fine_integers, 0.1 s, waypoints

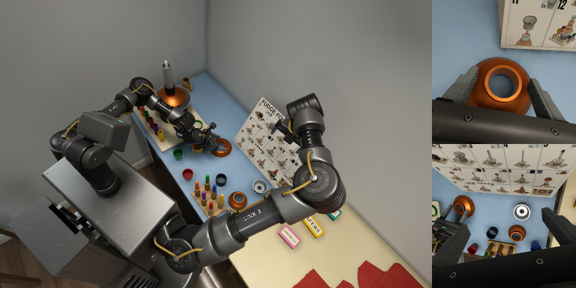R 605 -299 1089, 17 16 -97, -3 -98 -17, 110. L 611 0 787, 64 -36 -68, -50 -87 0, 76. Base. Camera -6 -375 1867, 46 30 -83, 60 -80 4
60451,-29879,108867,-29610,623,-2507,11000,61111,-20,78670,26137,-6961,11433,7610,0,0,0

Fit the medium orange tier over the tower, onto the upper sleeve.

60428,-29905,108854,-29610,623,-2504,11000,61112,-11,78748,26221,-6998,11322,4410,1,0,11
